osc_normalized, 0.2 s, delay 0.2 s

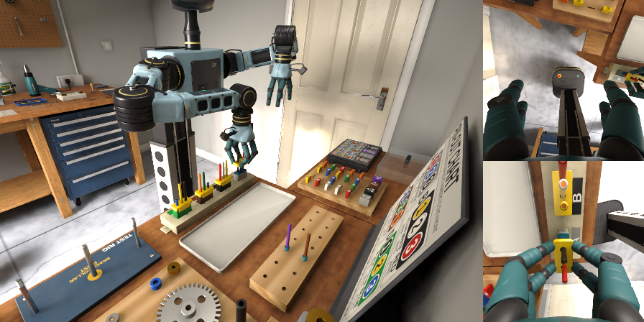R 378 -184 98, -1 2 -100, -98 20 2, 20, tips 19 -19 130, 19 18 131, -19 19 131, -19 -18 131. L 408 69 262, 0 0 -100, 0 -100 0, 112, tips 19 66 131, 19 -66 131, -19 -66 131, -19 66 131. Base. Camera 738 -850 482, -42 78 -46, 88 48 2

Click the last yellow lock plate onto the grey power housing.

[0.005, 0.000, -0.056, 0.000, 0.000, 0.000, 0.90, 0.000, 0.000, 0.000, 0.000, 0.000, 0.000, 0.000, 0.000, 0.000, 0.000, 0.000, 0.000, 0.000, 0.000, 0.000, 0.000, 0.000, 0.000, -1.00, 0.000, 0.000, 0.000, 0.000, 0.000, 0.000, 0.000, 0.000, 0.000, 0.000, 0.000, 0.000, 0.000, 0.000, 0.000]
